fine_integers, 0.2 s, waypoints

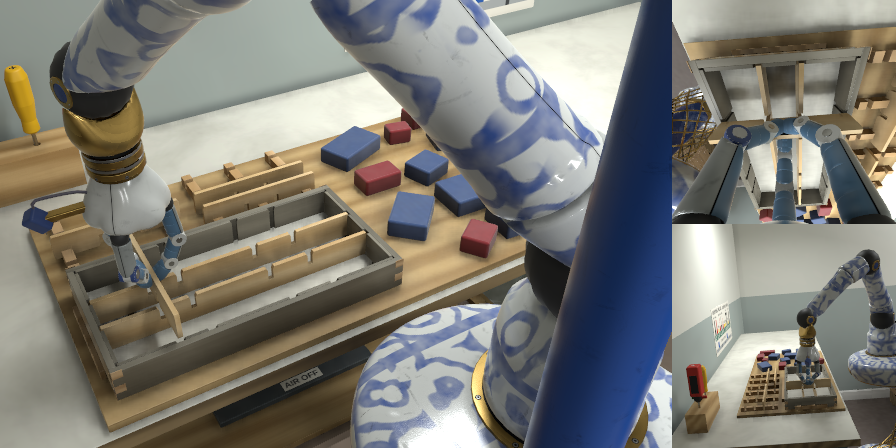R 435 274 888, 3 -5 -100, 83 -55 5, 0, tips 0 -6 145, 6 2 144, -10 7 146. Base. Camera -208 397 1427, 69 -40 -60, -50 -86 0
43496,27412,88816,27181,14571,14,19,0,-607,14525,580,183,14418,-995,695,14640,0,0,0

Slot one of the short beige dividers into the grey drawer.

43501,27428,88190,27169,14592,27,3211,0,1823,12716,-2338,-1337,11845,2367,-1374,11593,11,6,0
